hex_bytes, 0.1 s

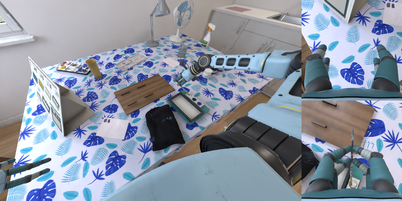R 182 460 519, -44 85 29, 56 0 83, 0, tips 19 -7 130, 19 9 130, -19 8 131, -19 -9 131. L -456 443 35, -1 86 50, 100 0 2, 112, tips 19 66 131, 19 -66 131, -19 -66 131, -19 66 131. Base. Head -26 52. Camera 565, 0 79 61, 100 0 0

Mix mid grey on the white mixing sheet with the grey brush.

7F380E80D800800800FFF800800800800800800800800800800800800800800800800800800000800800800800800800800800800800800800800800800800800
